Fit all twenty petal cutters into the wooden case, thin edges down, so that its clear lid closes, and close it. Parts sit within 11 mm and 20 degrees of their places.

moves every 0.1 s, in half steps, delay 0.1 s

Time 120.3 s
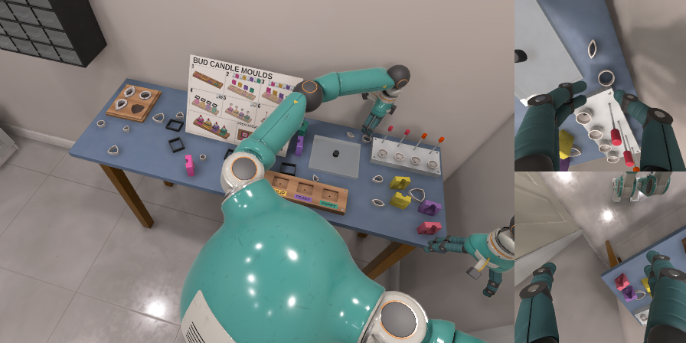C557 R626681300500600500433500574126t500425646i512574647m488574647e639640229 L616715440500600500570500571039t500528646i512473646m488472647e544658421

L500518502
hold
L500502500
hold
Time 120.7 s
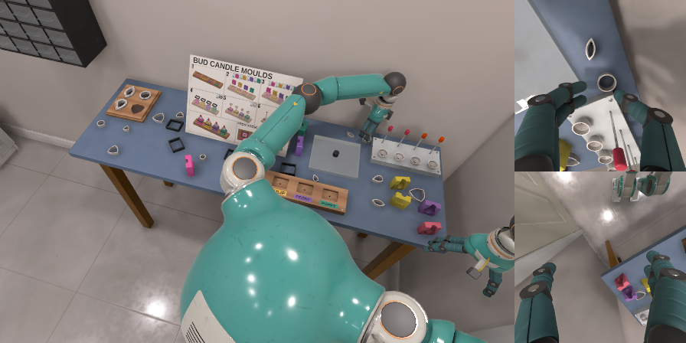C557 R626681300500600500433500574126t500425646i512574647m488574647e639640229 L616720440500600500570500571039t500528646i512473646m488472647e544660421

hold
hold
L502514504
L505526508
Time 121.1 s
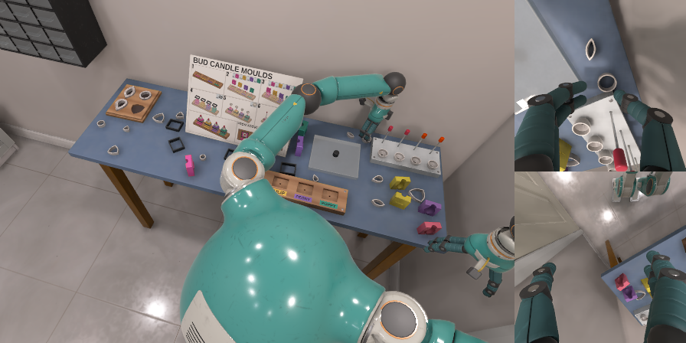C557 R626681300500600500433500574126t500425646i512574647m488574647e639640229 L616720440500600500570500571039t500528646i512473646m488472647e544660421

L507524509
L507514509
L507514509
L505520508
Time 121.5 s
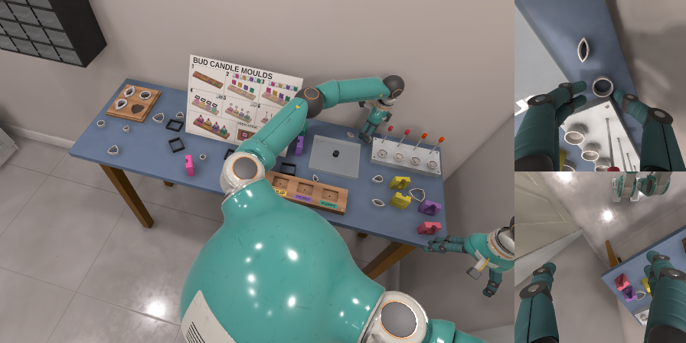C557 R626681300500600500433500574126t500425646i512574647m488574647e639640229 L618725442500600500570500571039t500528646i512473646m488472647e546663420

L503522506
L502520502
L500516500
L500510500
